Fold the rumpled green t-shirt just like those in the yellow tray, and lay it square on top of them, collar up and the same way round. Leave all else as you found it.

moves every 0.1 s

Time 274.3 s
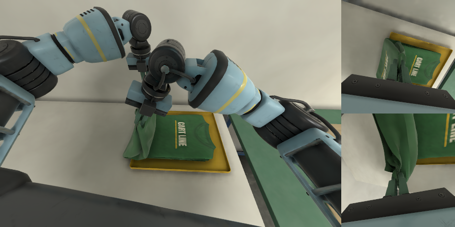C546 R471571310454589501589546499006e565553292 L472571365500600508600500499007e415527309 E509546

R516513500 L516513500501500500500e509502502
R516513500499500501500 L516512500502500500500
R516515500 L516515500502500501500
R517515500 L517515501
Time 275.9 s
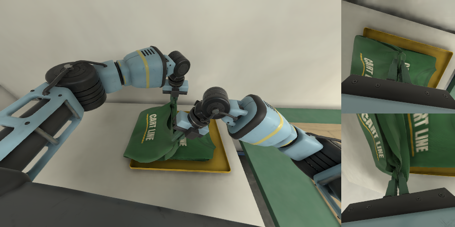C546 R501598310450587500587550499006e595572279 L502598365494598516600506499007e441539312 E509546

R516515500 L516514500502500501500
R516515500 L515515500502500502500
R515514500 L515514501503500502500
R515514499 L515514500503500501500
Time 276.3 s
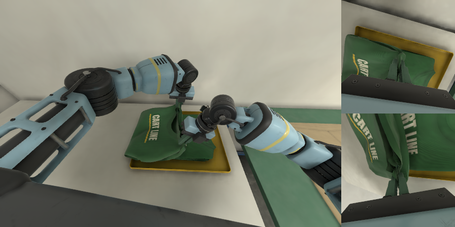C546 R508605310450587500587550499006e601575274 L509605365492598520600508500007e449542311 E509546

R515514499 L515513500503500501500
R514513500 L514513500502500501500
R514513501 L513513500502500501500
R513513500 L513512501502500501500
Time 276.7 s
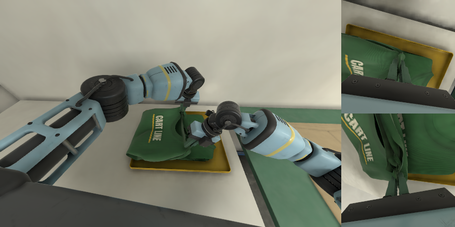C546 R514611310450587500587550499006e605577269 L515611365490597523600510500007e456546310 E509546

R512512500 L513511501502500501500
R511510500 L512511500502500501500
R511510500 L511510500502500501500
R511510500 L510510500502500501500
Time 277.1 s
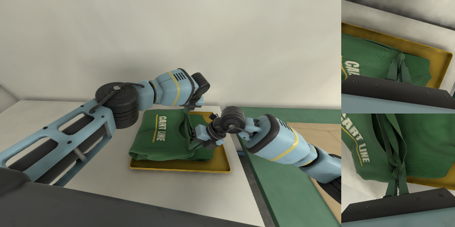C546 R519615310450587500587550499006e609579266 L520616365489596525599511501007e464550307 E509546

R510509500 L510509500502501501500
R509508500 L509508500502501501500
R508508500 L508507500502500501500
R507507500 L507507500
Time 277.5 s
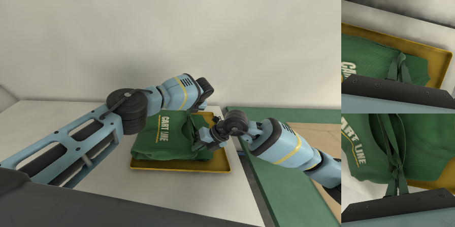C546 R523619310450587501587550499006e611580263 L524619365488595528599513501007e470553304 E509546

R506506500 L506506501
R504503500
L501501500
R500500500
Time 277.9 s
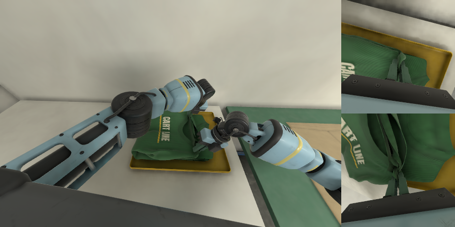C546 R525620310450587501587550499006e612580262 L525620365488595528599513501007e473554302 E509546

hold
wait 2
L501500500
hold
L501501500
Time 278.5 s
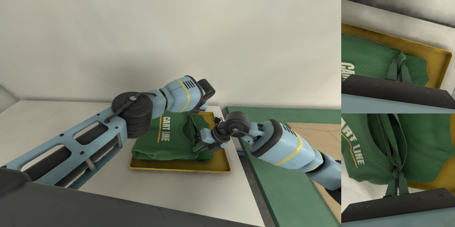C546 R524620310450587501587550499006e612580262 L525620365488595528599513501007e473554302 E509546

hold
hold
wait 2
R502500500500500497540 L502501500501500500540
R504501500500500494540 L504501500502500499540
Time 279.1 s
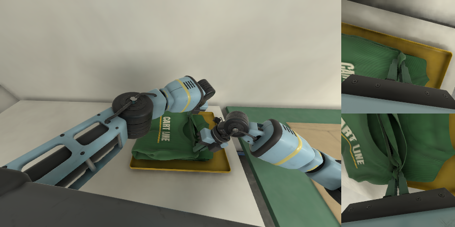C546 R525620310452588501588548499011e612580262 L525621365488595529599513501013e473554302 E509546

R506501500500500491538 L506502500503501498536
R506500500500500489500 L506502500503501497500
R506501500500500488500 L507502500503501496500
R507501500500500488500 L507502501503500496500
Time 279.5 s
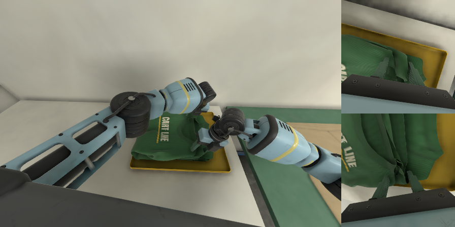C546 R527621310466594501594534499049e610577266 L528621365492594533600508500049e471554303 E509546

R507501500500500488500 L506502501503500495500e493497504
R506501501500500488500 L506501500503501495500
R504501500499500490500 L504500500502501496500
R504501500500500493500 L503500500501501497500
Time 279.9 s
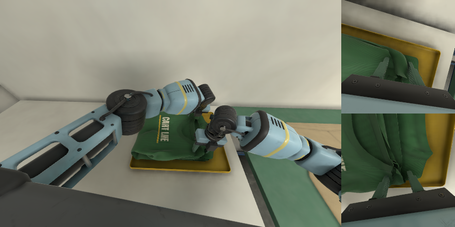C546 R530621310483598500598517499049e606574271 L531622365499593537600502499049e468554305 E509546

R502500500500500496500
R501500500
hold
hold
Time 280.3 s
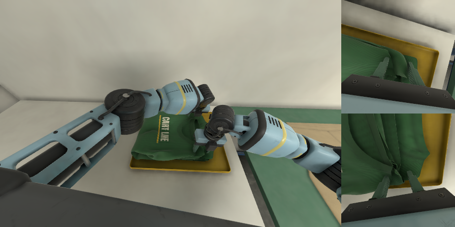C546 R531622311486599500599514499049e605573272 L531622365500593537600500499049e468554305 E509546

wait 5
R500497500500500499494 L499496499500500500494
R500493500 L499492499
R499491500500500499500 L500488501
R499490500500500499500 L500488500499500500500
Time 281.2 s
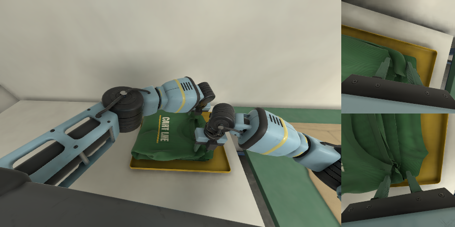C546 R531619310487599500599513498043e605572272 L531619365500593537600500499043e467552306 E509546

R500490501500499498500 L500489500
R500492501 L499491500499500500500
R496495501500500498500 L497494500498500500500
R493497501500500497500 L493496501497500500500
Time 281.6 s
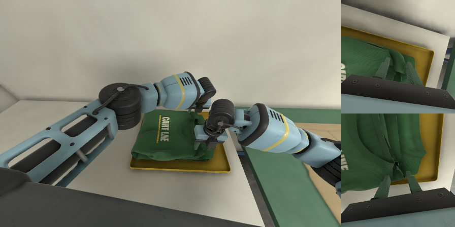C546 R530616311490599500599510499043e603570274 L530615365500594535600500499043e466550306 E509546

R488498501500500497500 L488498501496500500500
R484498501500500497500 L485498501496500500500
R482498501500500497500 L483499502497500500500
R482499501500500498500 L483499501497500500500
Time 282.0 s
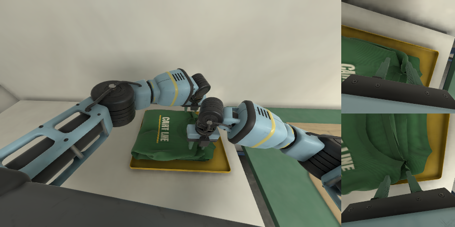C546 R523615311495600500600505499043e596570279 L524614366500595530600500499043e460549308 E509546

R485500501500500498500 L486501501497500500500
R488502500500500497500 L489502501497500500500
R491505500 L491506500497500500500
R493507501500500498500 L492508501
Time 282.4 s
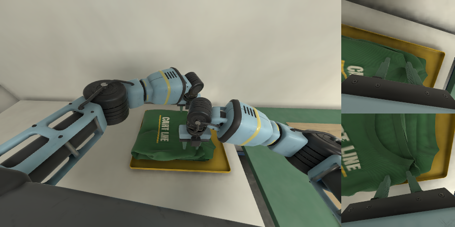C546 R518616311498600500600502499043e590570282 L519615366500597526600500499043e455550310 E509546

R494508501 L495509501499500500500e498501501
R495506500500500499500 L496507501499500500500
R497504500 L498504500
R499501500
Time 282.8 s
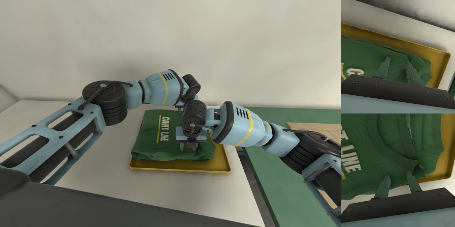C546 R516618311500600500600500499043e587571283 L517618366500597525600500499043e455550310 E509546

hold
hold
R500503500 L499503500
R500506500 L499507501
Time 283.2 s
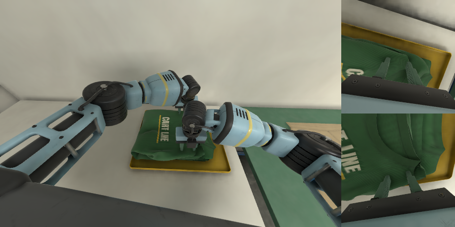C546 R516619311500600500600500499043e587571283 L517619366500597524600500499043e454551310 E509546

R500508500 L498510501
R501509500 L499510501
R501509500 L499509500500500500497
R500507500 L499508500499500500496
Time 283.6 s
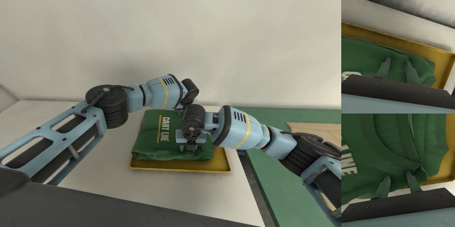C546 R516623311500600500600500499043e587572282 L516623367500597524600500499039e455553310 E509546

R500504500 L499505500
L500502500500500500503
R500502500
hold
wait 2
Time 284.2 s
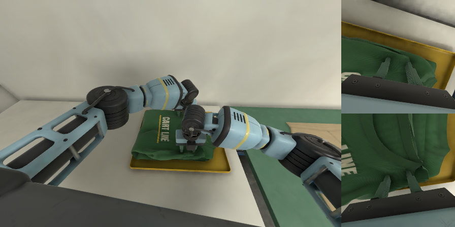C546 R516623312500600500600500499043e587573282 L516624367500597524600500499042e455554310 E509546

R500502500500500499494 L500501500500500500494
R500501500
R500501500500500500496 L500502501
hold
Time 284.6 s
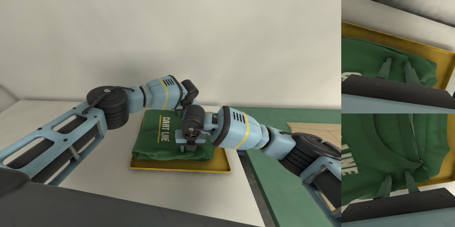C546 R516623312500600500600500499036e587573282 L516624367500597524600500499036e455554309 E509546

L501502500
hold
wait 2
R501501500500500499494 L501502500500500500494
hold
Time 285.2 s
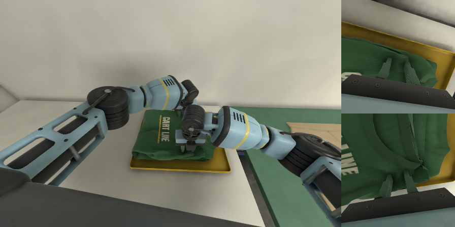C546 R516623312500600500600500499030e587573282 L516624367500597524600501499031e455554309 E509546

R501501500500500500494 L500502500500500499494
L501502500500500499494
R501501500500500500494
L501502500500500500494
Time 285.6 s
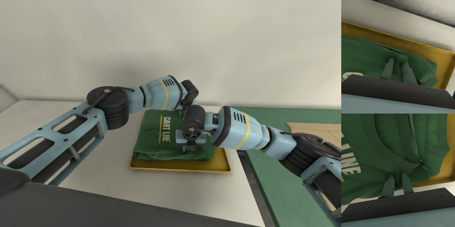C546 R516623312500600500600500499021e588573282 L516624367500597524600500499020e455554310 E509546

R500501500500500500494
L501501500500500500494
R501501500500500499495
R501501500 L501501500500500500495
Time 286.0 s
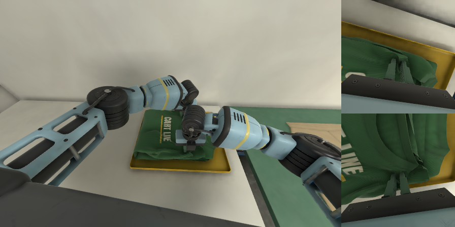C546 R516623312500600500600500499011e587573282 L516624367500597524600501499009e455554309 E509546

R500501500500500500497
L500502500500500499497
R501501500499500500497
L500501501500500500497
